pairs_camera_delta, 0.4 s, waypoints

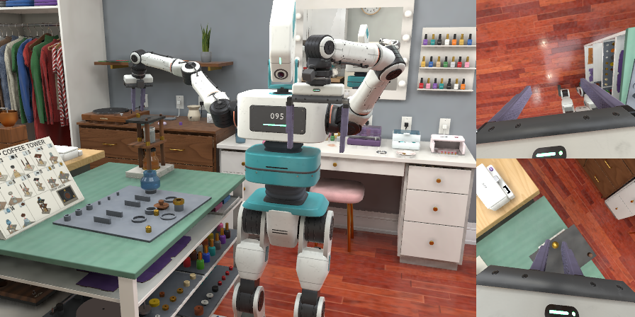R -490 -247 2221, -13 86 50, 90 -11 43, 30. L 209 -35 1226, 0 97 25, -95 -8 31, 128. Base. Camera 654, 0 -97 -25

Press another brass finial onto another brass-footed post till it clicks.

R: position x=-71 y=+45 z=-136 rotation rx=-0.1 ry=-10.6 rz=-2.8 grip=+8 | L: position x=+0 y=+0 z=+0 | base forward=+0 left=+0 turn_left=+0.0
